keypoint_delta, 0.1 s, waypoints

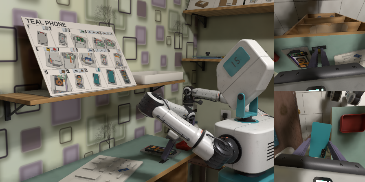R 328 486 1818, 0 100 0, -74 0 -67, 78. L 146 514 1424, -37 90 23, -51 1 -86, 12. Base. Camera 541, 0 13 99, 100 -1 0

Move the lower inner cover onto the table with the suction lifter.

R501499499493501494507501507 L496503494515501520502499498 B500500500
